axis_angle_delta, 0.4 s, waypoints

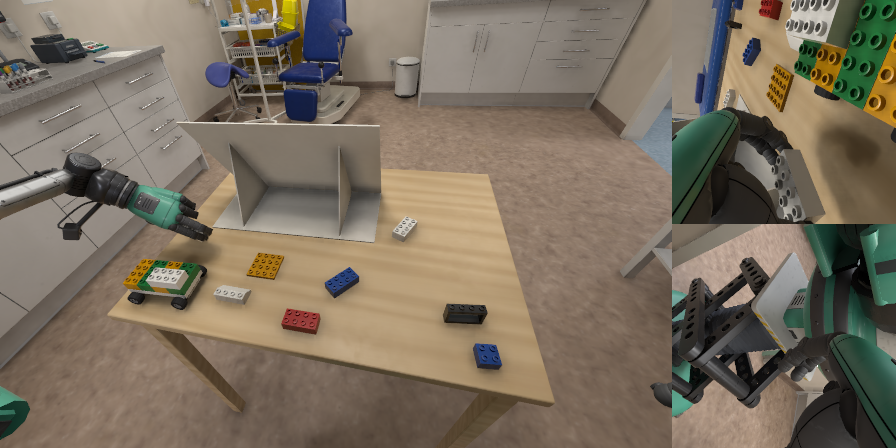R 271 -160 240, 5 47 -88, -99 11 0, 76, tips 15 1 124, 24 92 125, 6 92 125, -10 40 66, -21 39 60. L 503 527 58, 51 -8 -86, 15 99 -1, 58, tips 15 -8 124, 24 -80 125, 6 -81 125, -10 -41 57, -22 -42 52. Base. Head 20 32. Camera 175 31 489, 68 29 -68, 33 -94 -7

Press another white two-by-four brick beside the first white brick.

right position: 0.0 -0.1 0.0; rotation: 0.09 -1.00 -0.05 0.1; gripper: 7.6; thumb: 0.0 0.0 0.0; index: 0.0 0.0 0.0; middle: 0.0 0.1 0.0; ring: 0.0 0.0 -0.1; little: 0.0 0.0 -0.1
left position: -5.3 -3.0 3.0; rotation: -0.03 0.03 1.00 12.0; gripper: 4.4; thumb: 0.3 -3.0 -0.5; index: -0.1 1.6 -0.3; middle: -0.1 1.6 -0.4; ring: -0.1 -0.2 -0.1; little: 0.0 -0.1 -0.1
base: 0.0 0.0 0.0
head: -0.2 0.1
